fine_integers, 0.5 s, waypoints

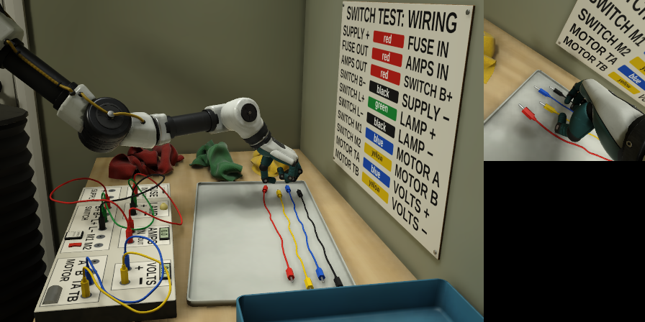R 502 -633 44, 6 5 -100, 65 -76 0, 11, tips 18 28 107, 18 65 108, 6 44 75, -10 40 66, -21 39 60. Base. Camera -543 -1234 503, 78 54 -31, 57 -82 0
50238,-63348,4428,-29181,-10811,-1187,1098,1783,2839,10655,1753,6516,10787,593,4357,7466,-982,4021,6612,-2107,3904,5960,0,0,0

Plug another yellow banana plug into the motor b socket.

50562,-63124,1506,-29403,-10023,-1307,1137,1780,2834,10656,1733,6421,10772,585,4373,7475,-988,4001,6651,-2080,3896,5966,-4,15,3
